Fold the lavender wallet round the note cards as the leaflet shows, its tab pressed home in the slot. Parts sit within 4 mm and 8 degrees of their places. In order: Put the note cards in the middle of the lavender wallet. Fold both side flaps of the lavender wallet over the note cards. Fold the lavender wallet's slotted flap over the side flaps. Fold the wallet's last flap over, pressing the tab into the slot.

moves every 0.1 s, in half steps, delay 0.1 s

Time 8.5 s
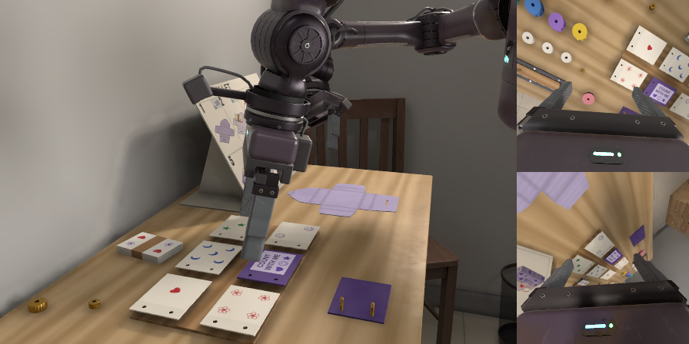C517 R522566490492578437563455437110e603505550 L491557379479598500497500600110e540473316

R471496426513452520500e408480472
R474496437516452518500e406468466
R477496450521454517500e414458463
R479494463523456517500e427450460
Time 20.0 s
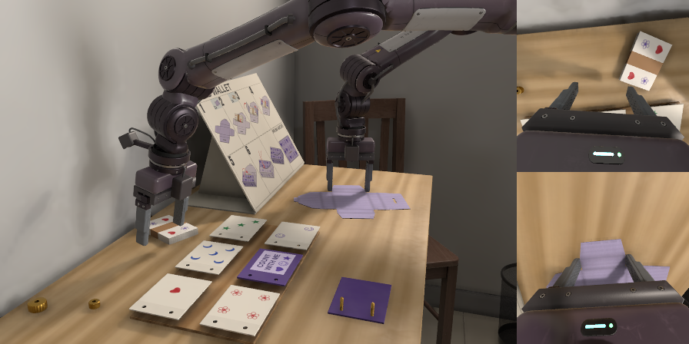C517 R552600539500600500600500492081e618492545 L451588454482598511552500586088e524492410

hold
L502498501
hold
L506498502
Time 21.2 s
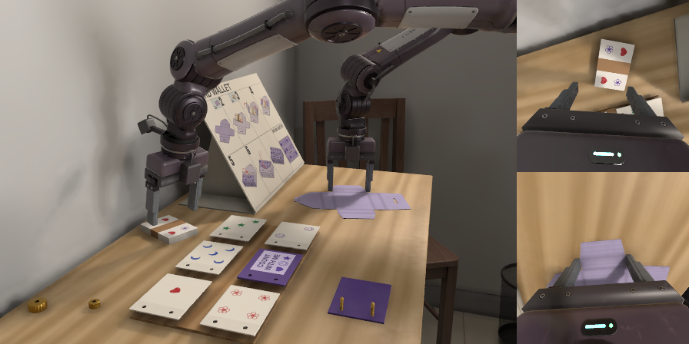C517 R552600539500600500600500492081e618492545 L454587470485598514568500573088e523491419

L505496510
hold
L504498500
hold
L503502499
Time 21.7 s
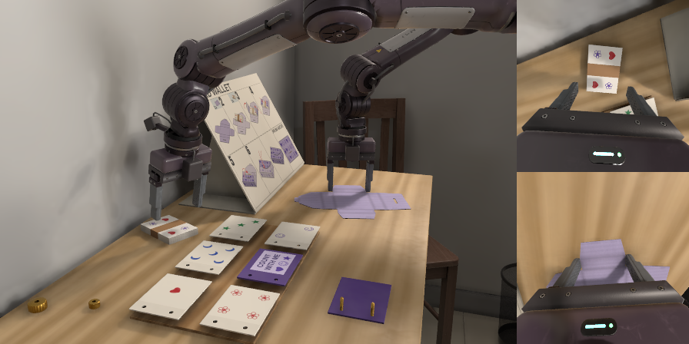C517 R552600539500600500600500492081e618492545 L455587474485598515572500570088e523492422

L501520503500502500500
L500538506
L500540504
L499532504
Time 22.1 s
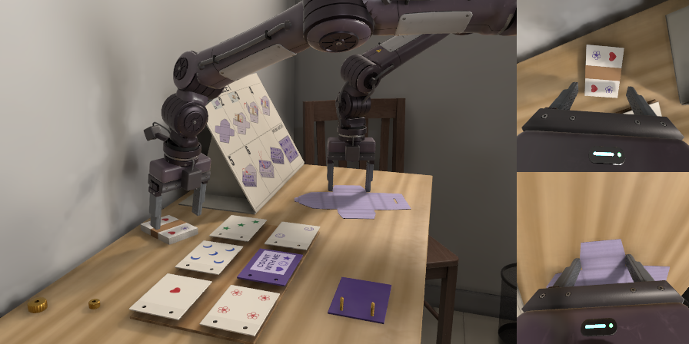C517 R552600539500600500600500492081e618492545 L454593474486598515572500569088e523495425

L500526504
L501522503
L502512501
hold
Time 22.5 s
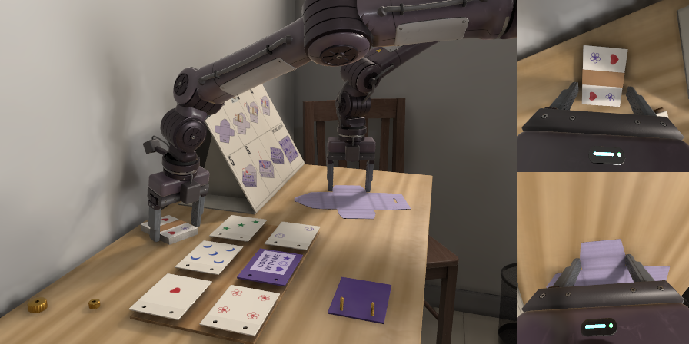C517 R552600539500600500600500492081e618492546 L453599475486598515572500569088e524500429

hold
R503500499500500500511 L505496498502500501475
hold
hold
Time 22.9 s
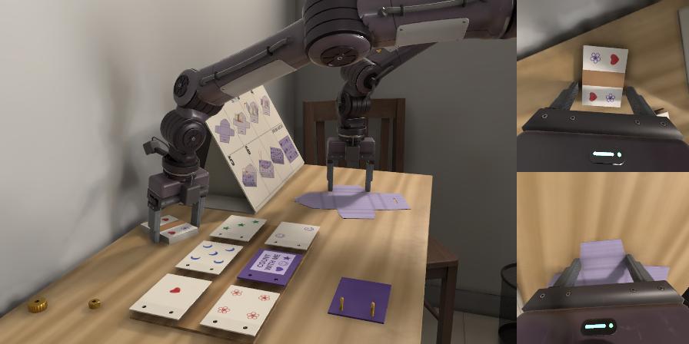C517 R552600539500600500600500492081e618492545 L453599475486598515572500569088e524500429

R504500500 L504498500
hold
hold
R504496501
R503472508 L507490498
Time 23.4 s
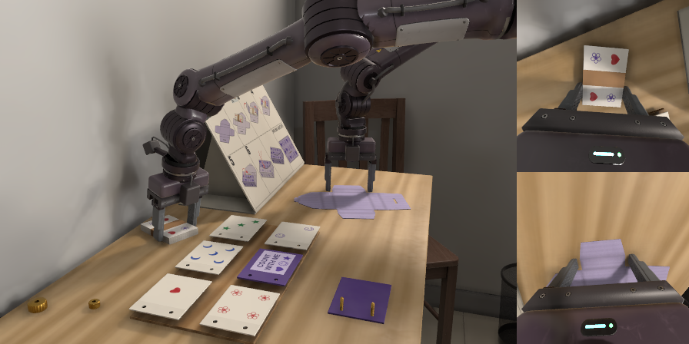C517 R552600539500600500600500492092e618492545 L453599475485598515572500569069e524500429

R502446516 L508478497
R501442532 L509460493e495474490
R501452548 L518448492e495464479
R502458556 L543446493500506500500e496460455
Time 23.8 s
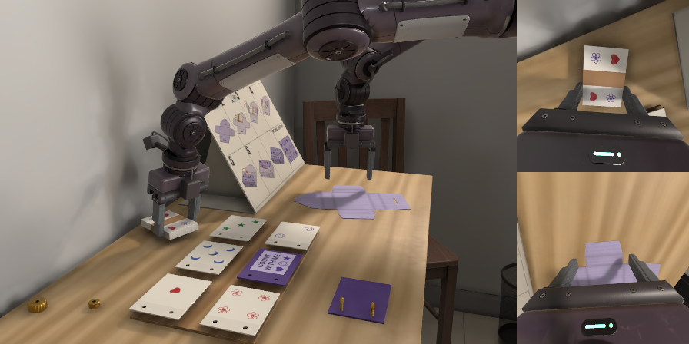C517 R552591543500600500600500492092e619487547 L454595475485598515572500569069e524496426

R501462554 L570454497498514499500
R502476533 L599472499500520500500
L619488503500526500500
L628494508500528500500
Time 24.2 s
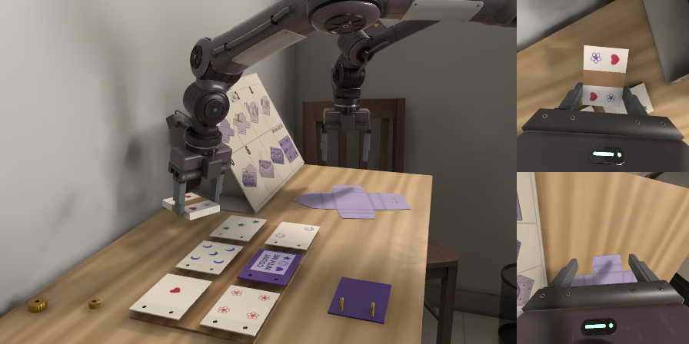C517 R552584554500600500600500492092e621483549 L468586474487598516578500562069e524488411

L627496514501528498500e509494465
L625498526501530498500e504494489
L621496536498530499500e500494506
L616494549498528499500
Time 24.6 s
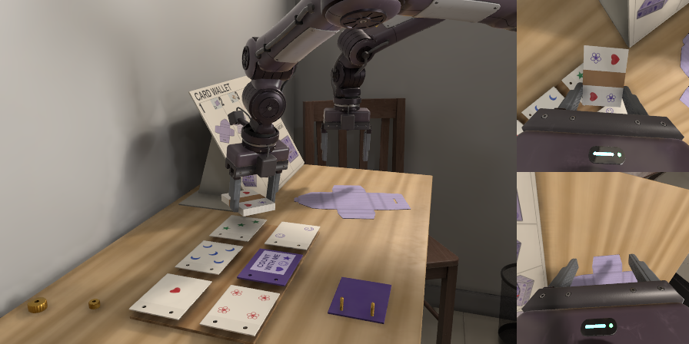C517 R552584553500600500600500492092e621483549 L495585477490598519590500543069e526487400

L613496558501528498500
L607494568501530498500
L602496575500528500500e489494579
L599494578500528500500e494490590
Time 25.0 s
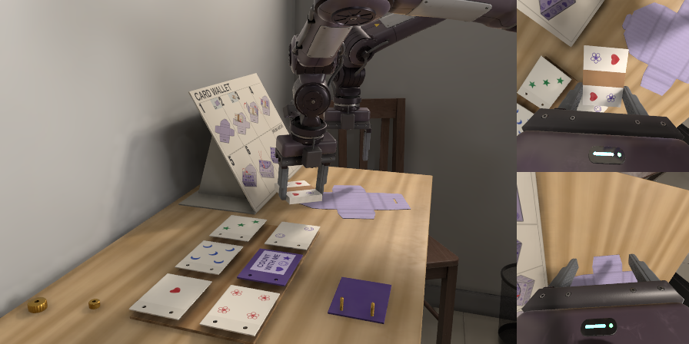C517 R552584554500600500600500492092e621483549 L520584490495598520597500522069e524486408

L598494580501528498500e499492592
L599494578500526500500
L594498574502526501500
L568516552502518501500
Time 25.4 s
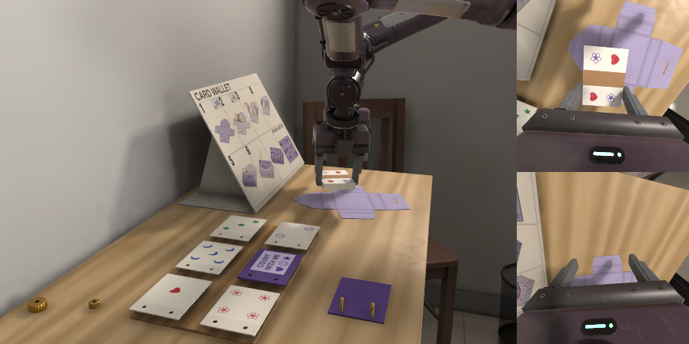C517 R552584554500600500600500492092e621483549 L541584508500598520600500502069e524484428

L537534527501510498500
L514532509
L502520501
L501508498e503500510
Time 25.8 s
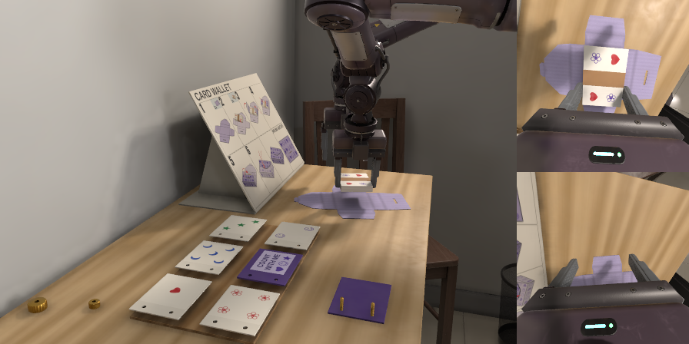C517 R552584554500600500600500492092e621483549 L551589515502598520600500492069e526488439

hold
L502498501
hold
hold
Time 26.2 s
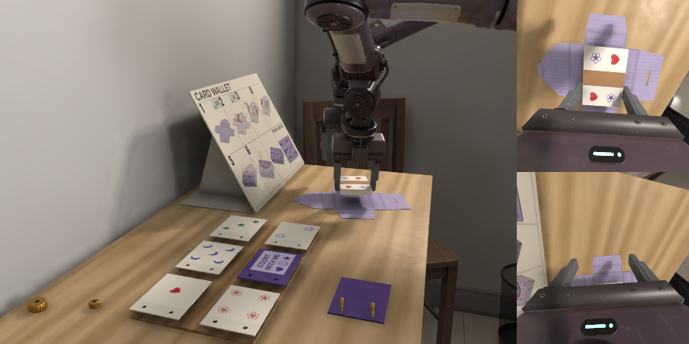C517 R552584554500600500600500492092e621483549 L551591515502598521600500492069e526488439

hold
L501498498
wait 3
R504498500500498500460 L502518501
R504498500500498500460 L501538503
